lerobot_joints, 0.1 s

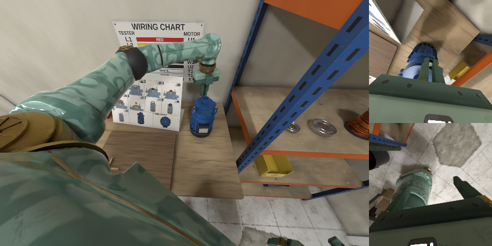R joints -10 43 -19 127 69 -114 81, 258 -288 -13, 0 -1 -100, -12 -99 1, 110. L joints 92 35 -86 66 122 -110 120, 590 270 213, 0 0 -100, 81 -59 0, 9. Torso joints 361. Base. Head 36 50. Camera 120 45 593, 52 38 -77, 59 -81 0
{"right_j1.pos": -10.4, "right_j2.pos": 42.8, "right_j3.pos": -18.7, "right_j4.pos": 127.1, "right_j5.pos": 69.1, "right_j6.pos": -113.8, "right_j7.pos": 81.0, "right_grip.pos": 100, "left_j1.pos": 91.7, "left_j2.pos": 34.8, "left_j3.pos": -86.0, "left_j4.pos": 66.3, "left_j5.pos": 121.6, "left_j6.pos": -109.6, "left_j7.pos": 120.4, "left_grip.pos": 8, "t1.pos": 360.8, "forward.pos": 0.0, "left.pos": 0.0, "turn_left.pos": 0.0, "pan.pos": 36.1, "tilt.pos": 50.0}

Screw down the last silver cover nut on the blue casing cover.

{"right_j1.pos": -10.4, "right_j2.pos": 42.8, "right_j3.pos": -18.7, "right_j4.pos": 127.1, "right_j5.pos": 69.1, "right_j6.pos": -113.8, "right_j7.pos": 81.0, "right_grip.pos": 100, "left_j1.pos": 89.3, "left_j2.pos": 34.1, "left_j3.pos": -81.3, "left_j4.pos": 65.7, "left_j5.pos": 120.0, "left_j6.pos": -112.8, "left_j7.pos": 92.6, "left_grip.pos": 0, "t1.pos": 360.8, "forward.pos": 0.0, "left.pos": 0.1, "turn_left.pos": 0.0, "pan.pos": 36.1, "tilt.pos": 50.0}
